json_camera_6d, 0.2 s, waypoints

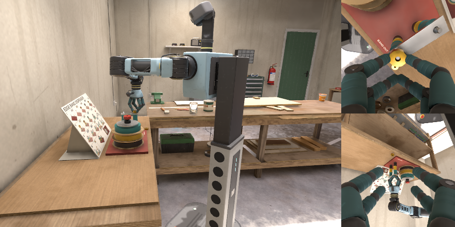R 123 -263 1589, -47 84 -28, 73 18 -66, 46, tips 19 -31 131, 19 31 131, -19 30 131, -19 -31 131. L -221 -25 1328, -2 97 26, -88 -14 45, 20, tips 18 17 130, 19 -18 130, -19 -5 125, -19 5 125. Base. Camera 1322, 2 -97 -26
{"right": {"position": [0.123, -0.263, 1.589], "rotation": [0.504, 0.515, 0.693, 0.726, 0.183, -0.663], "gripper": 0.046, "thumb": [0.019, -0.031, 0.131], "index": [0.019, 0.031, 0.131], "middle": [-0.019, 0.030, 0.131], "ring": [-0.019, -0.031, 0.131]}, "left": {"position": [-0.221, -0.025, 1.328], "rotation": [-0.474, 0.221, -0.852, -0.880, -0.137, 0.454], "gripper": 0.020, "thumb": [0.018, 0.017, 0.130], "index": [0.019, -0.018, 0.130], "middle": [-0.019, -0.005, 0.125], "ring": [-0.019, 0.005, 0.125]}, "base": [0.000, 0.000, 0.000]}

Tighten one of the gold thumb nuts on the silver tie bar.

{"right": {"position": [0.123, -0.263, 1.588], "rotation": [0.504, 0.515, 0.694, 0.726, 0.184, -0.663], "gripper": 0.046, "thumb": [0.019, -0.031, 0.131], "index": [0.019, 0.031, 0.131], "middle": [-0.019, 0.030, 0.130], "ring": [-0.019, -0.031, 0.131]}, "left": {"position": [-0.213, -0.024, 1.321], "rotation": [-0.877, 0.110, -0.467, -0.480, -0.235, 0.846], "gripper": 0.005, "thumb": [0.018, -0.013, 0.113], "index": [0.019, 0.025, 0.099], "middle": [-0.019, 0.022, 0.105], "ring": [-0.019, -0.023, 0.105]}, "base": [0.000, 0.000, 0.000]}
